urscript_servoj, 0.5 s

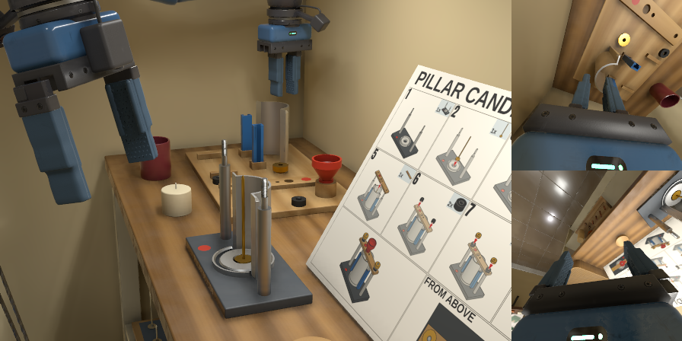R joints 23 -14 139 0 -110 7, 342 -327 1082, 23 -10 -97, 49 87 3, 94. L joints 16 35 60 0 -95 100, 619 366 1002, 0 0 -100, -90 -43 0, 26. Torso joints 845. Base. Camera 395 -861 1254, 13 94 -32, 99 -14 0
servoj([0.4006, -0.2466, 2.4233, 0.0010, -1.9271, 0.1167]) # right
rq_move(0) # right
servoj([0.2728, 0.6170, 1.0396, 0.0034, -1.6556, 1.7431]) # left
rq_move(184) # left
set_torso([0.845])
set_base([0.000, 0.000, 0.0000])

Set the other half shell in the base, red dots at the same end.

servoj([0.2719, 0.6247, 0.9456, 0.0024, -1.5685, 1.7437]) # left
set_base([0.000, 0.000, 0.0002])
